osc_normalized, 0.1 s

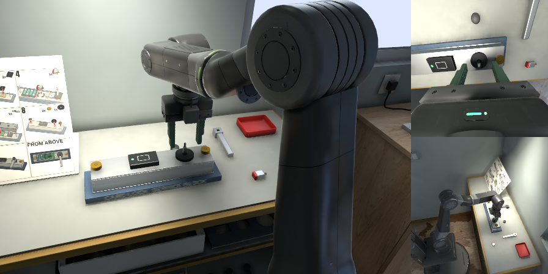R 564 71 121, 0 0 -100, 0 -100 0, 58. Base. Camera -51 255 587, 76 -29 -58, -31 -95 7

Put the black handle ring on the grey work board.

[0.000, 0.000, 0.000, 0.000, 0.000, 0.000, -0.05, 0.000, 0.000, 0.000]
